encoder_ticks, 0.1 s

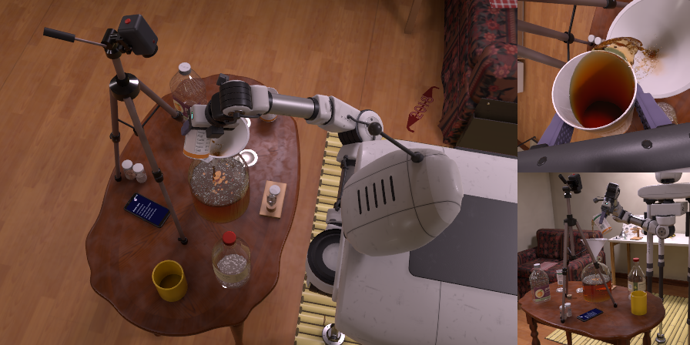R joints 97 103 -52 111 -81 96 88, 621 -268 493, 47 -13 -87, -82 -41 -39, 65. Torso joints 668. Base. Camera 320 482 1639, 10 -50 -86, -98 -20 0
3147,3214,1461,3314,1130,3141,3047,65,668,0,0,2048

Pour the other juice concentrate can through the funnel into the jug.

3145,3198,1469,3302,1154,3138,3055,55,668,0,0,2048
